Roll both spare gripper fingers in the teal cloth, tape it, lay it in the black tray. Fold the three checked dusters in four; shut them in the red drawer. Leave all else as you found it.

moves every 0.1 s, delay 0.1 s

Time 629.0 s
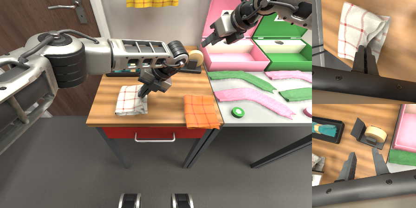C552 R546565373469579553590505544034e608526287 L483603343444583499583556500003e454538307 E500552

L507507499500500501500
hold
L501501500
hold
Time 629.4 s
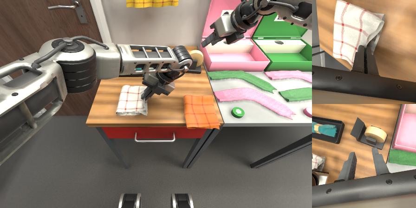C552 R546565373469579553590505544034e607526287 L486606342443582499582557500003e458540306 E500552

hold
L500500500500500501511
hold
hold
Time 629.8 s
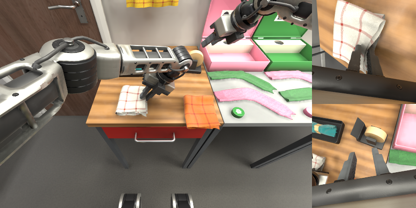C552 R546565373469579553590505544034e608526287 L486606342443582499582557501014e459540306 E500552

hold
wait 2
L505496500500500499500
L510493500500500498500
L512491500500500497500
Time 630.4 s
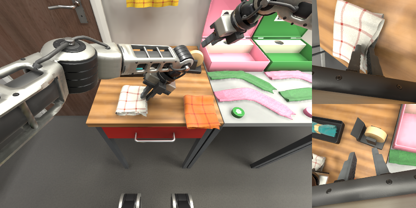C552 R546565373469579553590505544034e608526287 L487605342443582499582557501014e459540306 E500552

L510491499500500496500
L506489500500500493500
L502487501500500490500
L498486501500500488500
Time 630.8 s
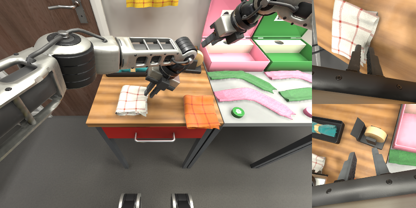C552 R546565373469579553590505544034e608526287 L491600342452588500588548501014e456536307 E500552

L496488500500500487500
L491490500500500487500
L487493500500500487500
L484495501500500487500
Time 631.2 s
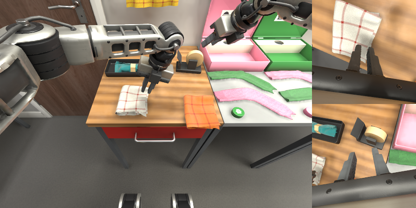C552 R546565373469579553590505544034e608526287 L487595342470596500596530500014e440534309 E500552

L483496501500500487500
L482496501500500487500
L483497501500500488500
L489498500500500492500
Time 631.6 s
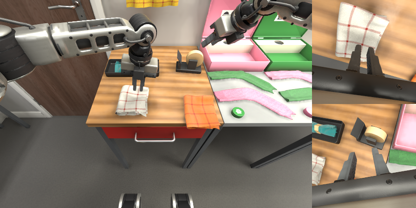C552 R546565373469579553590505544034e608526287 L481594343487599501599513500014e427534307 E500552

hold
hold
hold
hold
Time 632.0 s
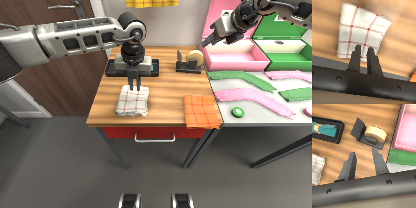C552 R546565373469579553590505544034e607526287 L479593343492600501600508500014e421535305 E500552

L497508501499500498540
L494515502499500496540
L492518502500500495540
L494517501500500495513
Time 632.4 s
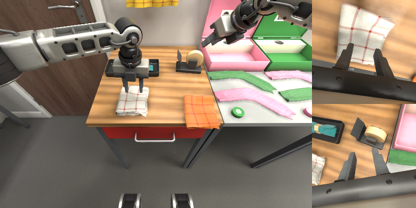C552 R546565373469579553590505544034e608526287 L477598343496600500600504500054e420536304 E500552

L496516500
L497515500500500499500
L498514500
L498513500
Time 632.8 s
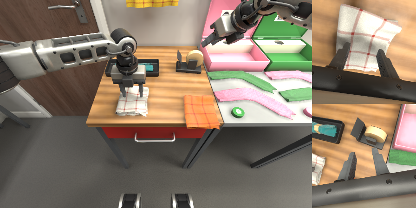C552 R546565373469579553590505544034e608526287 L476605343499600499600501500056e417540303 E500552

L499512500
L499512500
L499508500
hold
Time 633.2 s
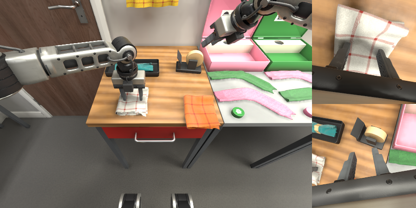C552 R546565373469579553590505544034e608526287 L475610343499600499600501500056e417543302 E500552

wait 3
L500501500
hold
L500502500
hold
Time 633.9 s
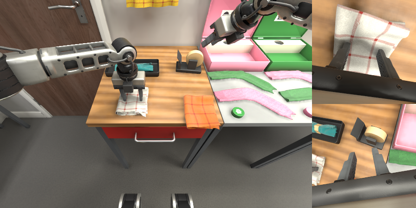C552 R546565373469579553590505544034e608526287 L475610343500600500600500500056e417543302 E500552

hold
L500502500
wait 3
L503502499
L507502498
L510502497
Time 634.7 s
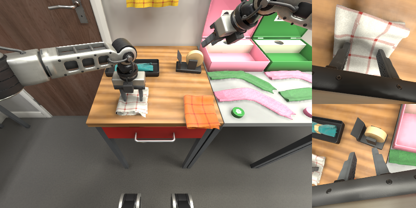C552 R546565373469579553590505544034e608526287 L475610343500600500600500500056e417544302 E500552

L511502496500500500500
L511502496
L511503496
L511503495
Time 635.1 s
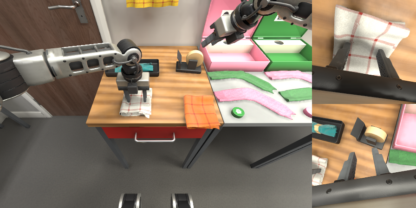C552 R546565373469579553590505544034e608526287 L480610342500600500600500501056e420544303 E500552

L512503495500500500500
L513503494
L514503493
L515503492
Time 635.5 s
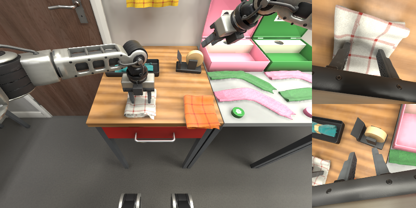C552 R546565373469579553590505544034e608526287 L484610341500600500600500501056e423544304 E500552

L515503492
L515503491
L516503491
L516503491
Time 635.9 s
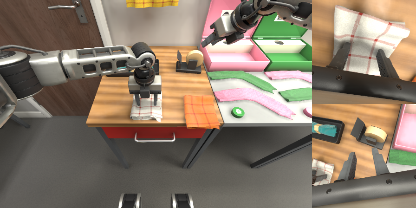C552 R546565373469579553590505544034e608526287 L491610338500600500600500501056e427545305 E500552

L515503492
L515502492
L515503492
L515503492
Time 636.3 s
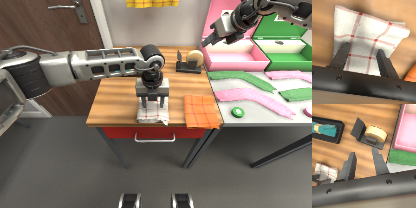C552 R546565373469579553590505544034e608526287 L497610334501600500600499501056e431546306 E500552

L515502491
L515503492
L515503492
L515502492
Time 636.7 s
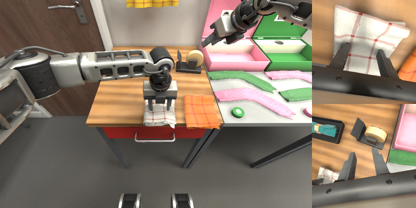C552 R546565373469579553590505544034e608526287 L503610331500600500600500501056e436546306 E500552

L516502491
L511503494
L505503497
hold
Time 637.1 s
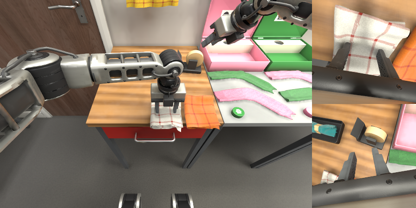C552 R546565373469579553590505544034e608526287 L509610329500600500600500501056e441547306 E500552

hold
R500500500501499501503 L499494499499500500480
L498485499
R499499500501499501500 L496480501500500501500
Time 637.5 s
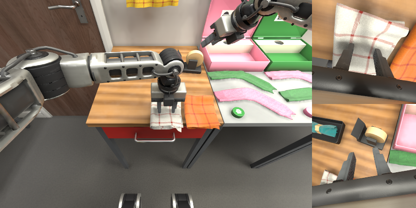C552 R546565373468578553589506545037e608526286 L509607328501600500600499501036e440545307 E500552

R498498501502499501500 L493479503501501501500
R499498501503498502500 L488479507505504500500
R499497501504497504500 L483479510509507499500
R498497501505497504500 L479478513511508499500
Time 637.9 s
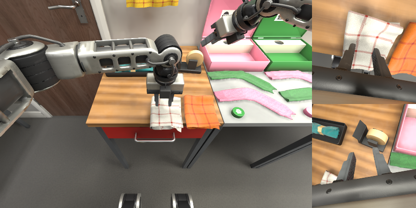C552 R546564373465576555588506547037e609526286 L505600330500600505600500497036e437541307 E500552

R497497501505497504500 L478478514511509499500
R498496501505497504500 L477479515511509498500
R498496502506496504500 L477479515511509498500
R497496502506496504500 L477479515511508499500
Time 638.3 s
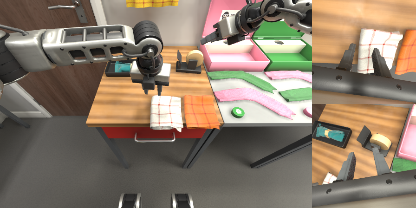C552 R545562374457568560585508553037e611529283 L494589337505597523598499482036e421534305 E500552

R497496501505497504500 L478480515512508499500
R497496501505496505500 L479481516512509497500
R497496502506495505500 L479482517512509494500
R498495502507496505500 L479483519512509494500
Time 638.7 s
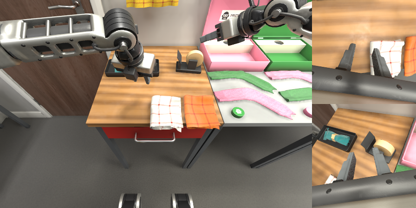C552 R544561374450561562581509558037e612530282 L486581343512592537596499471036e412532302 E500552

R497495502507496506500 L480483519512509494500
R497495502507495506500 L481483518512510494500
R497496502507495505500 L480483518512510494500
R497495502507496505500 L480483518512509493500
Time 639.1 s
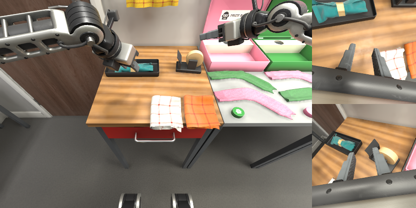C552 R542559375441550564576509564037e613533280 L477574351527582551590497457036e398531294 E500552

R497495502507496506500 L480483518512509493500
R498495502507495506500 L480483518512509494500
R498495502507495506500 L480483519512509494500
R497494502507495505500 L481484517511509494500
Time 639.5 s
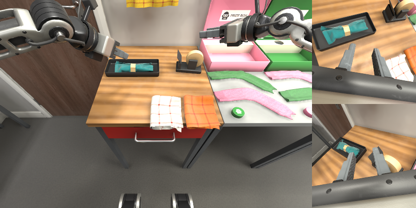C552 R541556376433537564571508570037e614538278 L468566359541569560583498444036e388532284 E500552

R496495502507496505500 L482485516511509493500
R496496501507496505500 L486486515511509491500
R497496501506496505500 L489489514511508490500
R497496501505496504500 L491490513511507489500
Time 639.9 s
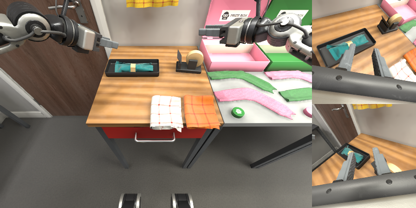C552 R540554377426524562565506576037e612546278 L461559367559550563574499432036e382534276 E500552

R497496501505496504500 L492491512511507489500
R497496502506496504500 L492491513511507489500
R498496502506496505500 L492491513510507489500
R498496502505496505500 L493491512510508488500
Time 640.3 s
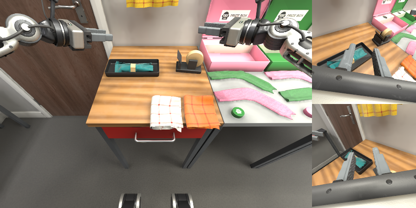C552 R539552377421516560561503579037e610550278 L457556372571532563567498426036e382539275 E500552

R498496501505497504500 L492490511511508488500
R497496501506497504500 L492490511511507489500
R497496501506496504500 L492491510511506490500
R499498501503498503500 L495495506507504493500
